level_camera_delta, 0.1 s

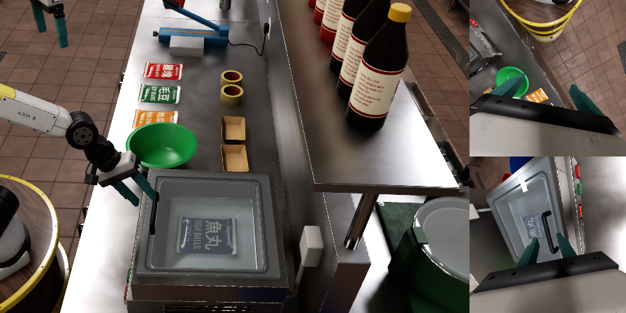R -170 943 862, 52 85 1, -85 52 -1, 44. L -495 722 1297, 0 100 0, -73 0 69, 110. Camera 1224, 5 67 74, 100 -8 0

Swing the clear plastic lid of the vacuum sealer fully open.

R500504505500498499500 L500500500
